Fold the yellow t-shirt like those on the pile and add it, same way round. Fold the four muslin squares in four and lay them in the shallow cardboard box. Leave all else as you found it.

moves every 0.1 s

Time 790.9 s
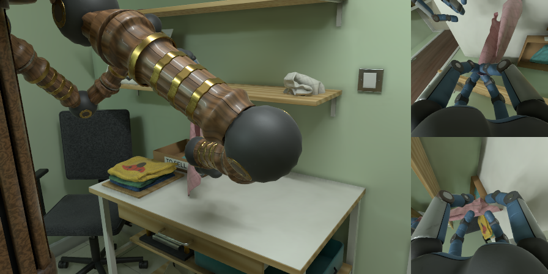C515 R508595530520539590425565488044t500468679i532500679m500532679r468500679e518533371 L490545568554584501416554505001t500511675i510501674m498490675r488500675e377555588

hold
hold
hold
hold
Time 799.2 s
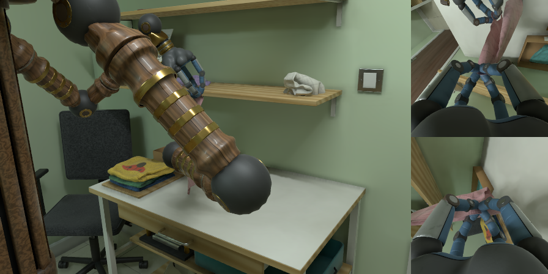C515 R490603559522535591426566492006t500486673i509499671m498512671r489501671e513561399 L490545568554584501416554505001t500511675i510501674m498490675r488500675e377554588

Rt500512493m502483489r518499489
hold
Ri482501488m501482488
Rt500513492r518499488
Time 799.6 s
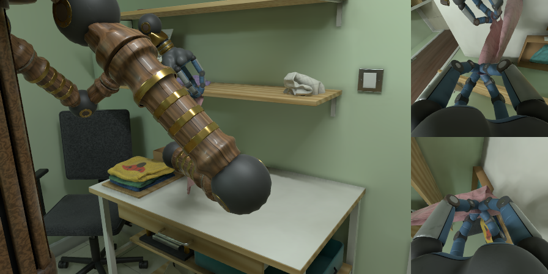C515 R490603559522535591426566492006t500486673i509499671m499512672r489501671e513561399 L490545568554584501416554505001t500511675i510501674m498490675r488500675e377554588

hold
Rr519499488
hold
Ri481501487m502481488
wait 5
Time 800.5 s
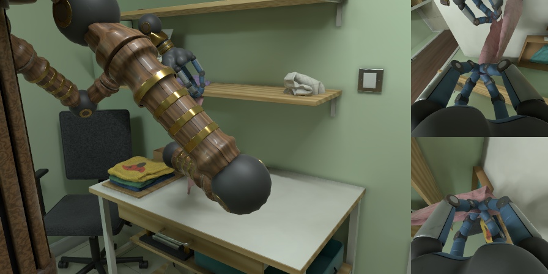C515 R490603559522535591426566492006t500486674i509499672m499512672r490501672e513561399 L490545568554584501416554505001t500511675i510501674m498490675r488500675e377554588

Re494504499
Re484511494
Re477515492
Re475516492
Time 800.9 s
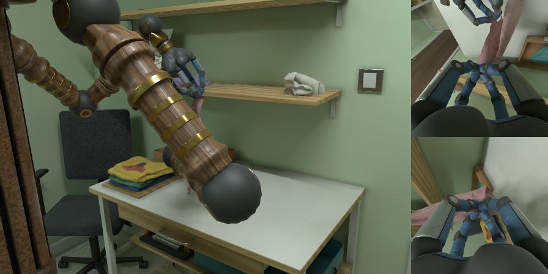C515 R490603559522535591426566492006t500486674i509499672m499512672r490501672e506565396 L490545568554584501416554505001t500511675i510501674m498490675r488500675e377554588

Re476515493
Re476514495
Re476513496
Re477512497
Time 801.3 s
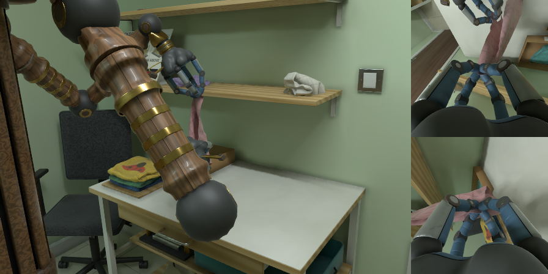C515 R490603559522535591426566493006t500486674i509499672m499512672r490501672e495571393 L490545568554584501416554505001t500511675i510501674m498490675r488500675e377554588

Rt500514492e478511497
Re478511498
R499499499m501481487e483508499
R500498498499499499500t500514491i480501486m501480486r520499486 L497500500501503500500
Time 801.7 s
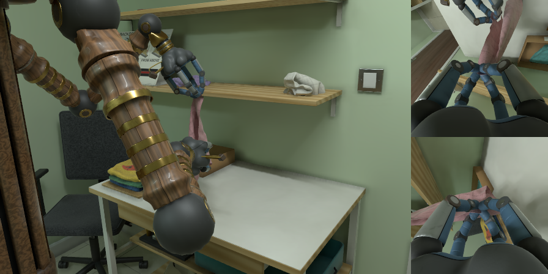C515 R490603559522535591426566493005t500487674i509499672m499512672r489501672e486575391 L490545568554584501416554505001t500511675i510501674m498490675r488500675e377554588

R503497497498499499500e517492501 L496500501503506500500
R506496495497498499500e528485501 L496499501505509501500
R507494493496498498500e532482500 L496499501507511501500
R507493492496498498500e533480501 L495499501507512501500
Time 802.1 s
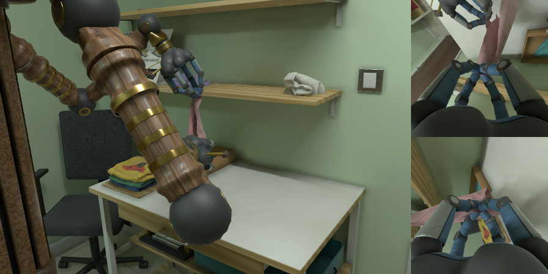C515 R493602557520538590427568488005t500487674i509499672m498512672r489501672e496570390 L489545569553585500417552520001t500511675i510501674m498490675r488500675e375553590

R507493493496498498500 L494499500506513501500
R507493494496497498500 L494498501506512501500
R506494493495497498500 L494499501507512501500m502526481r526500481
R507494493495498498500 L494499501507512500500
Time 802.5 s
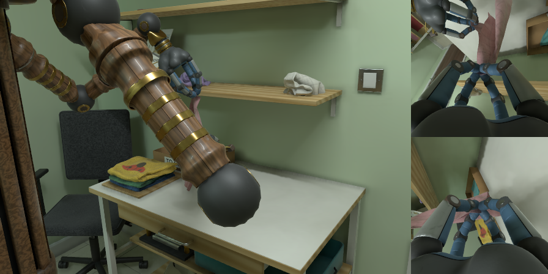C515 R497599553518544588430569480005t500487674i509499672m498512672r489501672e508561390 L487545569551586499422547541001t500511675i510501674m498490675r488500675e373550594

R506493494496498498500 L494499501507512500500
R506493494496497498500 L494499501507512501500
R505493493496497498500 L494499500506513501500
R506493493496498498500 L494499500506513501500
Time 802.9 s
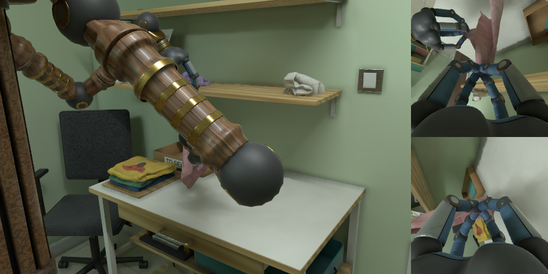C515 R500597551516549586433569473005t500487674i509499672m498512672r489501672e517552391 L485545569550586498431541560002t500511675i510501674m498490675r489500675e371547596

R505493494495498498500 L494499501507512501500
R505493494495498498500 L494499501507512501500
R505493494496497498500 L494499500506512501500
R505493494496497498500 L494499500507512501500e496489508
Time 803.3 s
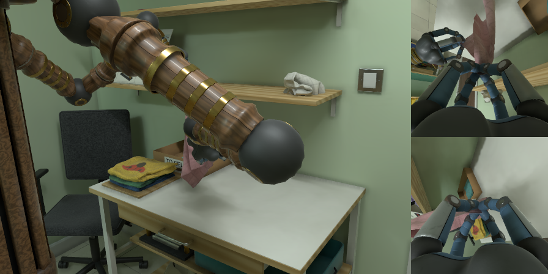C515 R503594548515554583436569466005t500487674i509499672m498512672r489501672e526542392 L483545570548588497444533576002t500511675i510501674m498490675r489500675e369544599

R504493494495497498500 L494499500507512501500
R505493494495497498500 L494499500506512501500
R505492495495497498500e518474507 L494500500505512501500
R504492494494496498500e519471509 L494500501505513502500
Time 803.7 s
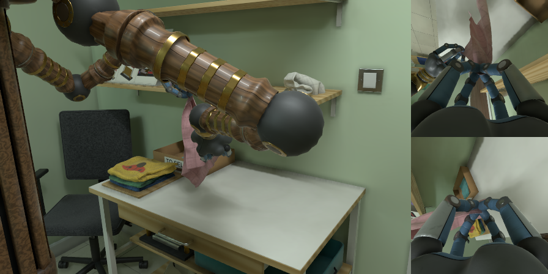C515 R505591545513560579440568458005t500487674i509499672m498512672r489501672e533531394 L481545570546589497459524588002t500511675i510502674m499490675r489499675e367540602

R503492494494495498500e521465511 L494500500506513502500
R504492494494495498500e520463512 L494500500506513502500
R504492494494496498500 L493501500505513502500
R503492494494496498500 L493502500505512501500
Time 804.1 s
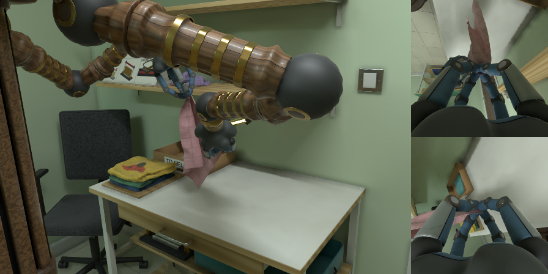C515 R508589542509566574445566448005t500487674i509499672m498512672r489501672e541516398 L479546570542591496477515596002t500511675i510502674m499490675r489499675e366536604

R503491494493496498500 L493502499506512501500
R503491494493496498500 L493502499506513502500
R502492494494495498500 L494503499505513502500
R502492494494495498500 L494503499505512502500
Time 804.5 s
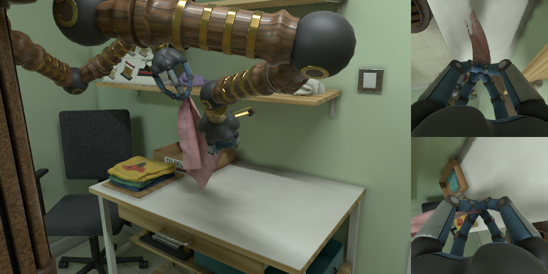C515 R509585540507573568451562438005t500487674i509499672m498512672r489501672e547499403 L477548569539592496496506600002t500511675i510502674m499489675r489499675e365534606

R502491494494496498500 L493503499505512502500
R502491494494496499500 L493503499505513501500
R502491494494495499500 L494503499506513501500
R502492494493495498500 L494503499506513502500t500484489r525501482
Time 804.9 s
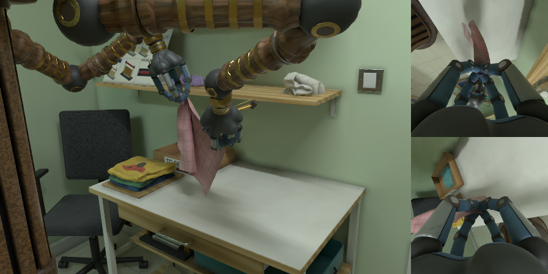C515 R511582537504579562457557430005t500487674i509499672m498512672r489501672e550482409 L474550569536593496516498599002t500511675i510502674m500489675r490499675e364531608

R502492494493496498500 L494504499506513502500
R502492495494496498500 L494504499505512502500
R502492495494495498500 L494504498505512501500
R501492495494495498500 L494504498505513501500
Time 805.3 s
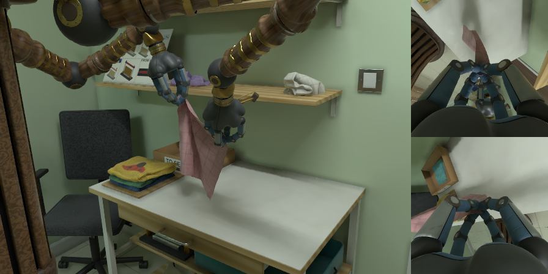C515 R513579534503584554464551422005t500487674i509499672m498512672r489501672e550465417 L472552569533595498535490593002t500511675i510502674m500489675r490499675e363528609

R501492495494496498500e497466520 L494504498505513502500e499490505
R501492495493495499500e496468518 L494504499505513502500
R502492495493494499500e494469519 L495504499504513502500
R502492496494494499500e493470520 L495504498503513502500
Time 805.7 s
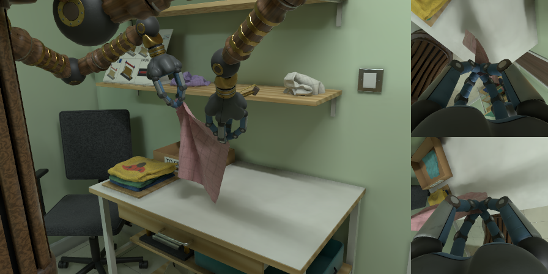C515 R514576532501589546472544415005t500487674i509499672m498511672r489501672e548451423 L470554568529596498553485583002t500511675i510502674m500489675r490499675e362525611

R502493496494494499500e493473518 L495505498503513503500
R501493496493494499500e493475519 L495505499503513503500
R501493495493494499500r520499487e493477517 L495506498503513502500
R501492496494494499500e493480516 L495506498504514502500
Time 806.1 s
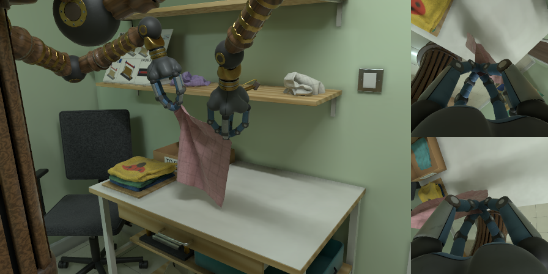C515 R515573530499593537481536409005t500487674i509498672m499511672r489501672e544440429 L469557567524597497570484570002t500512675i510502674m501489675r490499675e363522611

R501493496494495499500e494484514 L495506498504514502500
R501493496494495499500e495488512 L495507498503513502500
R500493496494494499500e496492511 L495507498503513502500
R501493496493494499500e498495509 L495507498503513502500
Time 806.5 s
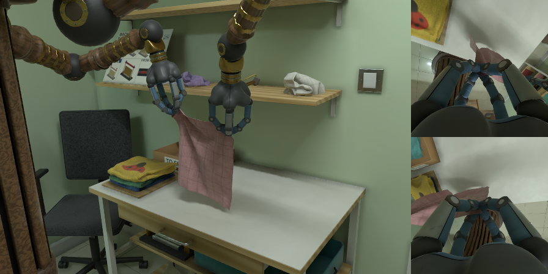C515 R516570528498596529489528405005t500486674i509498672m499511672r489501672e541433433 L467560567520598498583484553003t500512675i510502674m501489675r490498674e363520612

R500493496493494499500e501500504 L496508498503513503500
R500493496494494499500m501480487e502503503 L496508498504513503500
R500494496494494499500e503506503 L496507498504513502500
R500494497495495499500e503507503 L496507498503511502500
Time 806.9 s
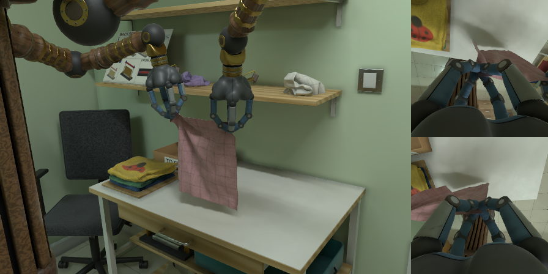C515 R517568526497598519499519402005t500486674i509498672m499511672r490501672e542433434 L466564566516599499593485534003t500512675i510503674m501489675r490498674e364518613

R499495498496496499500i480502486e504508502 L496506498502509502500
R499496498496497499500e505510501 L497504499502507501500
R499497499497498499500e505510500 L497502499501505500500
Rt500515491
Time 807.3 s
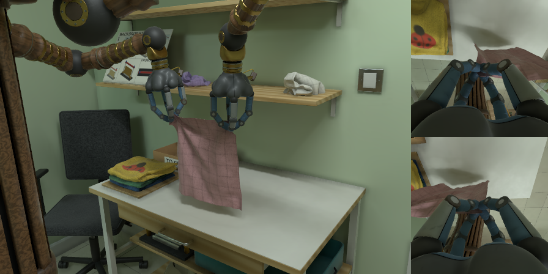C515 R517566525497599513504514401005t500486674i509498672m499511672r490501672e543436433 L465567565514599500596486523003t500512675i510503674m501489675r491498674e365517613

L498499500500501500500
Rr521499486
Ri479502485m501480486
hold
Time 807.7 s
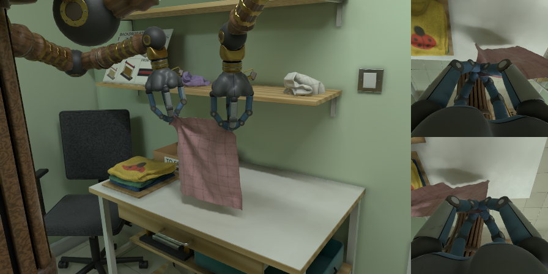C515 R517566525498599513504513401005t500487675i509498673m499511673r489501672e543436433 L465566565514599500597487522003t500512675i510503674m501489675r491498674e365517613

hold
hold
hold
hold
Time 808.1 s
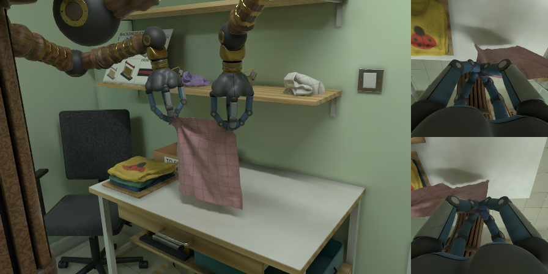C515 R517566525498599513504513401005t500487675i509498673m499511673r489501672e543436433 L465566565514599500597487522003t500512675i510503674m501489675r491498674e365517613

hold
hold
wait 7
R500504499e505511500 L498505500
R501511498500500501500e509522498 L498511502
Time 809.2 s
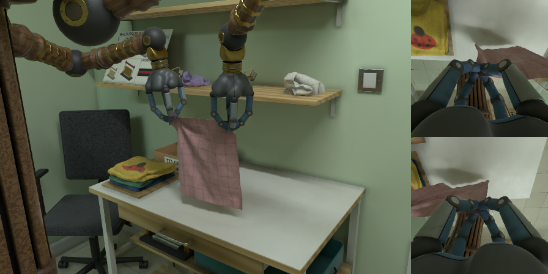C515 R518567525498599513504513401005t500487675i509498673m499511673r489501672e544438433 L465567565514599500597487522003t500512675i510503674m501489675r491498674e365518613

R503517500499499501500e513533496 L499517504500500501500
R504520502499499501500e513540499 L500520505499500501500
R506521506t500515490e512540500 L504521508
R507519510501500499500e509532505 L506519511501500499500
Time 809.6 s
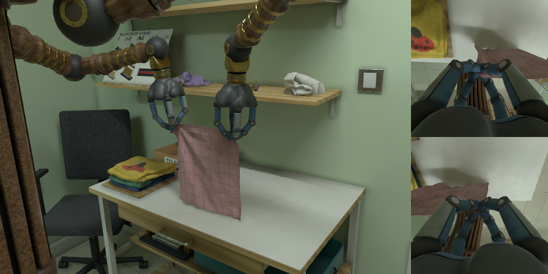C515 R520576526495599512505512401005t500487675i509498673m499511673r489501672e549453431 L466576568513599499597488522003t500512675i510503674m501489675r491498674e363522612

R508518512e506523512 L507518512
R508517514501500499500e505518514 L509516513501500498500
R510515514503500498500e503516512 L510516514503500497500
R510514514505500496500 L510515514504501496500
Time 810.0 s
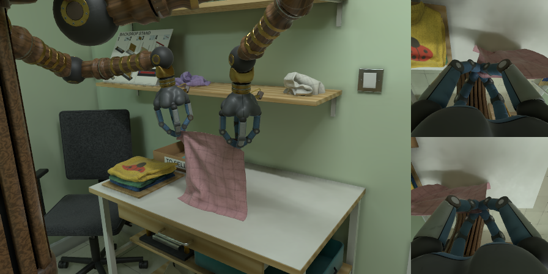C515 R525584533497599514505514401005t500487675i509498673m499511673r489501672e551461435 L470584574515599502597485522003t500512675i510503674m501489675r491498674e363524611

R510514513506500496500 L510514514504501495500
R511513514506499497500 L510513515504500495500
R511513515506499497500 L510513515505501495500
R511513516506499496500e502515508 L511513516505501494500
